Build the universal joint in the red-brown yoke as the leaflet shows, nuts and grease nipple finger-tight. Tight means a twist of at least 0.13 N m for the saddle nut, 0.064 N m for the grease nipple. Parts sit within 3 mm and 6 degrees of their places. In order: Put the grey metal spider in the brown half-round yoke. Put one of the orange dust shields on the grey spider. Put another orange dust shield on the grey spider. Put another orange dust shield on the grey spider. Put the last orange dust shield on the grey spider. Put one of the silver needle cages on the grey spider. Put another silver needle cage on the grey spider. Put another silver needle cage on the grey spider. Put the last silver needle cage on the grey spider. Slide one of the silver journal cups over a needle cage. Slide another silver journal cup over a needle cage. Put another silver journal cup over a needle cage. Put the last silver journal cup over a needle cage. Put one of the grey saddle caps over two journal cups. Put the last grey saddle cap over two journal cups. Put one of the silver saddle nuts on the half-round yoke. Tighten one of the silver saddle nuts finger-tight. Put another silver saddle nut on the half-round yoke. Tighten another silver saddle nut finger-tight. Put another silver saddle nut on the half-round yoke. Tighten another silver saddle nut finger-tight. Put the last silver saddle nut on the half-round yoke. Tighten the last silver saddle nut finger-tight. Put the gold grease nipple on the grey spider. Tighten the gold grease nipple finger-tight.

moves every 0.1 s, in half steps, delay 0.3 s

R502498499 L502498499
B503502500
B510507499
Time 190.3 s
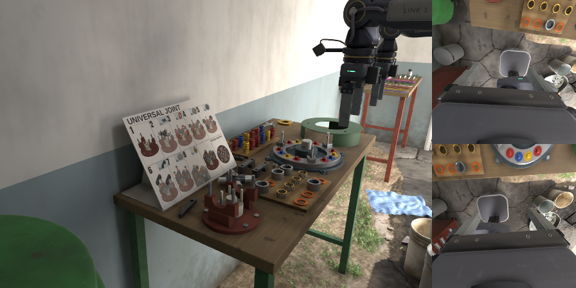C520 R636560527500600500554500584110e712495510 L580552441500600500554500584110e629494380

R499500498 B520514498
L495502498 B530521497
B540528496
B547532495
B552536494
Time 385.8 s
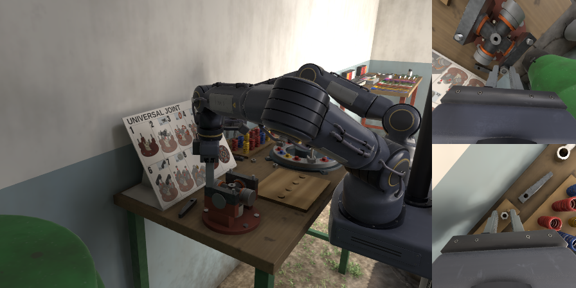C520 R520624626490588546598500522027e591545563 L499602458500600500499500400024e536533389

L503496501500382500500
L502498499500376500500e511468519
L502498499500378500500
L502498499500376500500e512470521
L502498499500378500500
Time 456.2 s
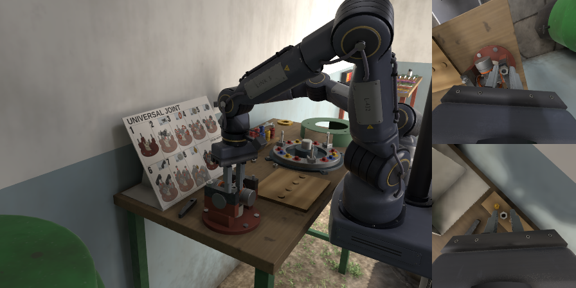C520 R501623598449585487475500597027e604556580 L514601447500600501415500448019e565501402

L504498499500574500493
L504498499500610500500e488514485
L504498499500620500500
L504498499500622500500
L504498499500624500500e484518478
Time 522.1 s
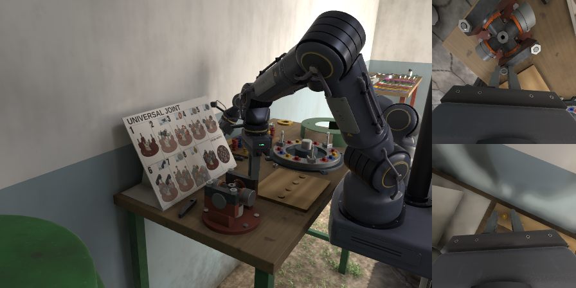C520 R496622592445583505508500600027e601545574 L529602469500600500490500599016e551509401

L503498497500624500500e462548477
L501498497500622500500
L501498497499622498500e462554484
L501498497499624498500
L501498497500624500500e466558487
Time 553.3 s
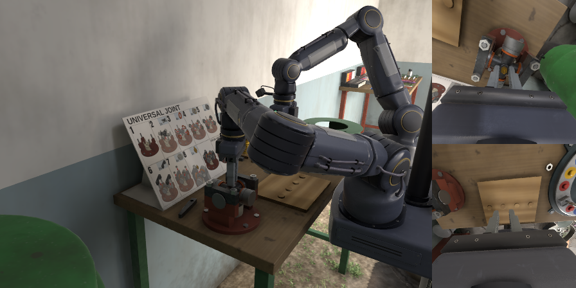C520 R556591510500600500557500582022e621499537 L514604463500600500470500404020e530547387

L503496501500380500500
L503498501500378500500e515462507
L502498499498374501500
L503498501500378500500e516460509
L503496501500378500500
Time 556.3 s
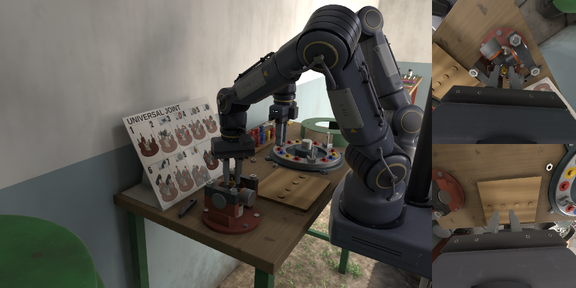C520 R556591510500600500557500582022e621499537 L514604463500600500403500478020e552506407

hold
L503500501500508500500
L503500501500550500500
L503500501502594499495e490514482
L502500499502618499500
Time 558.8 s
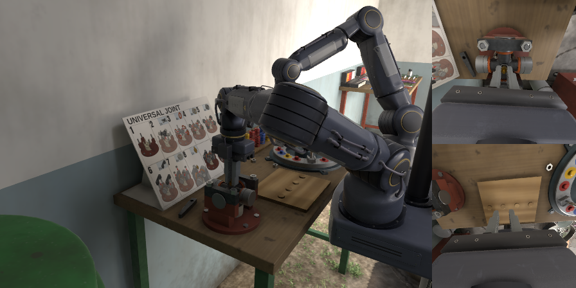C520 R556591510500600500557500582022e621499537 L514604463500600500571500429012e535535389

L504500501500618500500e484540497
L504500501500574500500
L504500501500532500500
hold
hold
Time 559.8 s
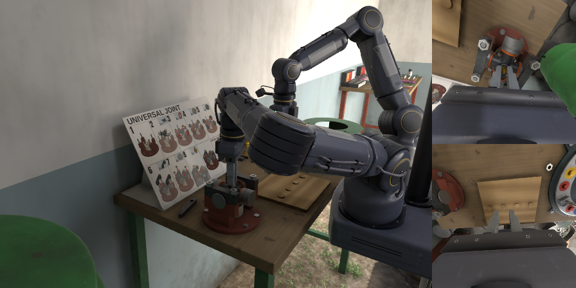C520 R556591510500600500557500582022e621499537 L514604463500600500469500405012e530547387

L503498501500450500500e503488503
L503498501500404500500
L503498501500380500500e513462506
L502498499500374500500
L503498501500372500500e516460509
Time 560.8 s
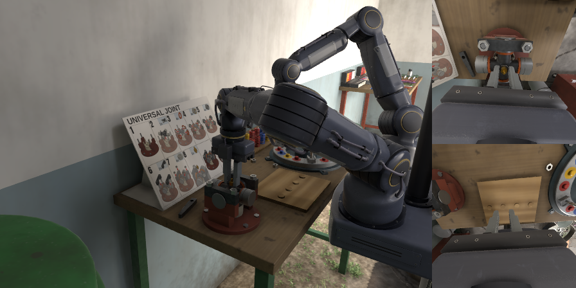C520 R556591510500600500557500582022e621499537 L514605463500600500585500448020e535535389

L503498501500374500500e519462519
L503496501500374500500
L504498501500374500500e520464521
L503498501500382500500
L502498499500424500500
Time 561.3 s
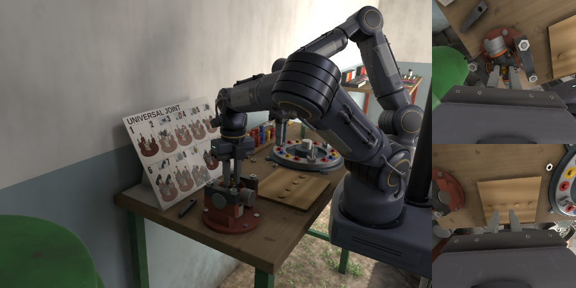C520 R556591510500600500557500582022e621499537 L514605463500600500584500555020e540524393

L502498499500468500500
hold
hold
L503498501500502500488
hold
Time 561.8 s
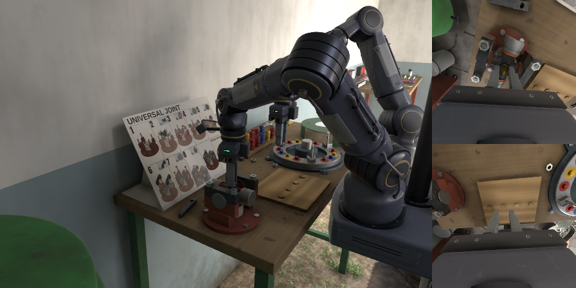C520 R556591510500600500557500582022e621499537 L514605463500600500530500595020e544517397

hold
hold
hold
hold
L503498501500508500495
L503498501500544500500e490516489
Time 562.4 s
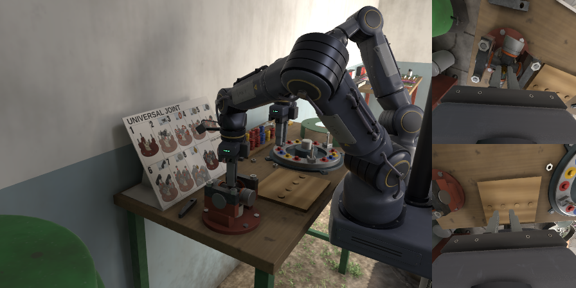C520 R556591510500600500557500582022e621499537 L514605463500600500531500595012e544517397

L504498501501586502500
L504498501501610502500e479536478
L504498501500614500500
L503498501500616500500e476542481
L503498501500614500500
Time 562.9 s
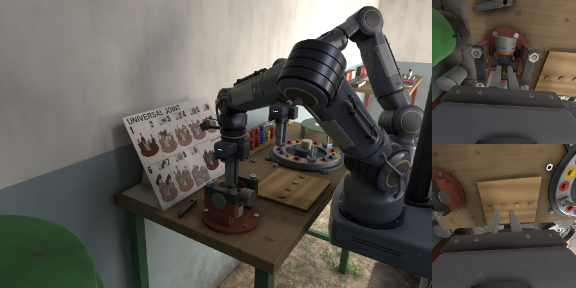C520 R555591510500600500557500582022e621499537 L514605463500600500566500575012e543520395

L503498501500612500500e478544485
L503498501500614500500
L503498501500616500500e480544486
L503498501500616500500
L503498501500612500500e481542490
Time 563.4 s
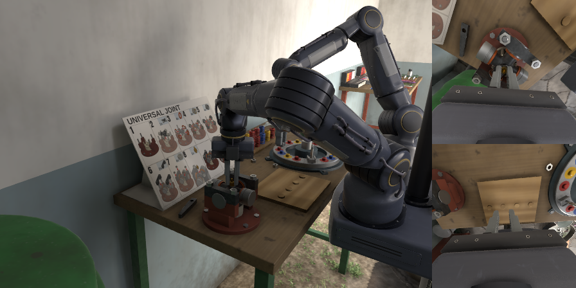C520 R556591510500600500557500582022e621499537 L514605463500600500599500485012e538529391

L503498501500614500500
L503498501500614500500e483540493
L503498501500614500500
L503498501500614500500e483542495
L503498501500606500500
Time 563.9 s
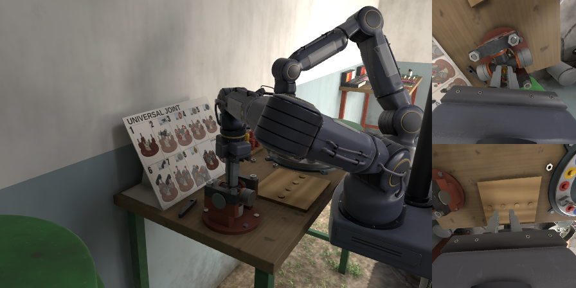C520 R556591510500600500557500582022e621499537 L514605463500600500539500408012e533540388

L503498501502570499500
L503498501502528499500
hold
hold
L504498499500502500515
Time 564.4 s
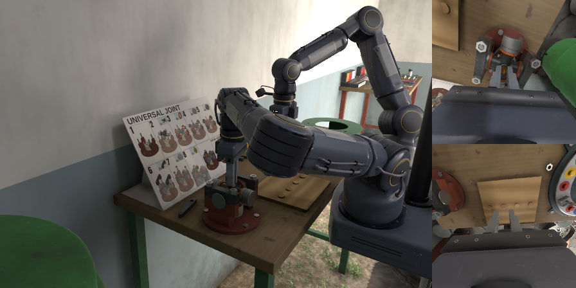C520 R556591510500600500557500582022e621499537 L514605463500600500460500408012e530548387

hold
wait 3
L503498501
hold
L503492501
L502484499500498500500
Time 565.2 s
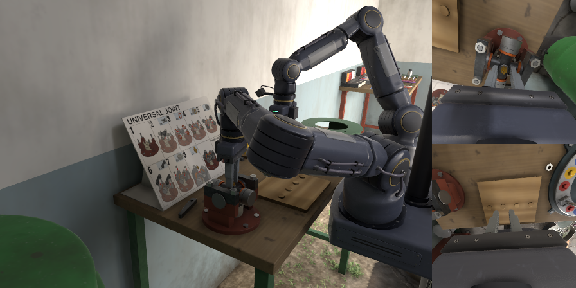C520 R556591510500600500557500582022e621499537 L514605463500600500459500409027e530548387

L503466497500494500500
L504452492500484500500e512476498
L502442476500458500500e527464486
L501442460498430501500e544454474
L500450441498410501500e561448463
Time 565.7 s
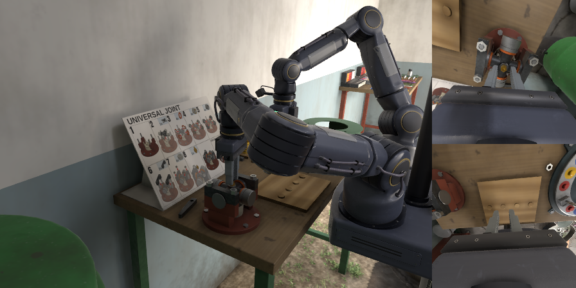C520 R556591510500600500557500582022e621499537 L514602463501600500461500408027e531547387

L501458430500400500500e572450458
L499466424500398500500e578452458
L498472422500398500500e579454466
L500474422498398501500e579458472
L502478427498404501500
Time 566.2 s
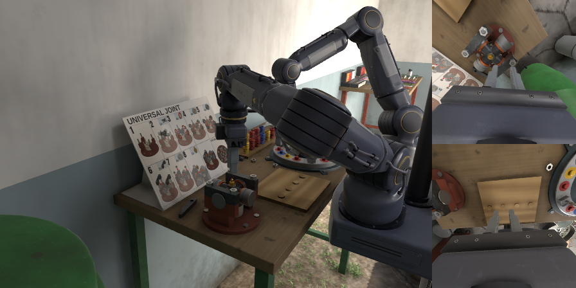C520 R556591510500600500557500582022e621499537 L513589451500600500522500402027e543535379

L502484444500428500500
L501488466500454500500
L500494483500478500500
hold
hold
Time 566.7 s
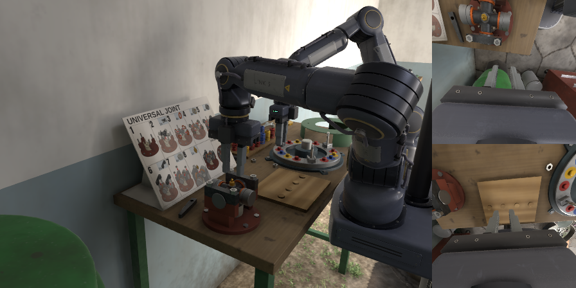C520 R556591510500600500557500582022e621499537 L513583433500600500587500450027e562525372

L504498501498500501500
hold
hold
L503498501
hold
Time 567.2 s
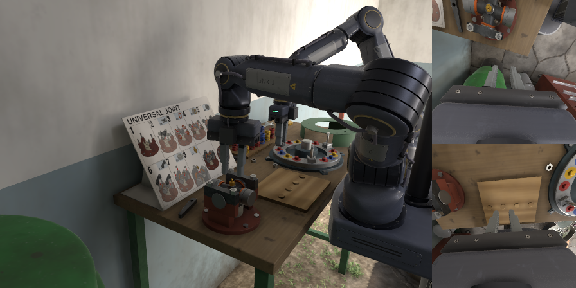C520 R556591510500600500557500582022e621499537 L512582430500600500591500459027e564524372

hold
hold
hold
hold
hold
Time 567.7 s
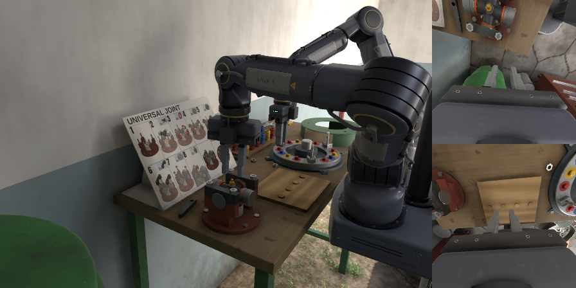C520 R556591510500600500557500582022e621499537 L512582431500600500591500459027e564524372

hold
hold
hold
hold
hold
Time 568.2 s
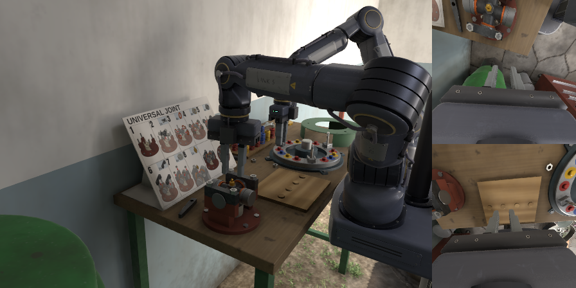C520 R556591510500600500557500582022e621499537 L512582431500600500591500459027e564524372

done
